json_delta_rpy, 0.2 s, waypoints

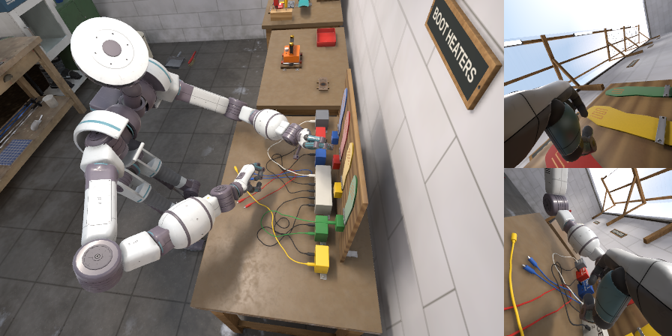R 636 -137 140, 56 33 -76, 10 88 46, 10, tips 24 37 133, 26 80 135, 9 54 93. L 918 -99 324, 91 -40 16, 37 57 -73, 11, tips 24 -36 133, 26 -80 136, 9 -54 93. Base. Camera 802 -835 1127, -17 60 -78, 98 14 -11

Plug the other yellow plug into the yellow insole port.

{"right": {"position": {"x": -20.5, "y": 15.0, "z": -9.2}, "rotation": {"roll": 5.1, "pitch": 12.0, "yaw": -6.5}, "grip": 0.08, "thumb": {"thumb_x": 0.1, "thumb_y": 0.1, "thumb_z": 0.0}, "index": {"index_x": 0.0, "index_y": 0.0, "index_z": -0.1}, "middle": {"middle_x": 0.0, "middle_y": 0.0, "middle_z": 0.1}}, "left": {"position": {"x": 0.1, "y": 0.0, "z": -0.9}, "rotation": {"roll": 0.0, "pitch": 0.1, "yaw": 0.0}, "middle": {"middle_x": 0.0, "middle_y": -0.2, "middle_z": -0.1}}}
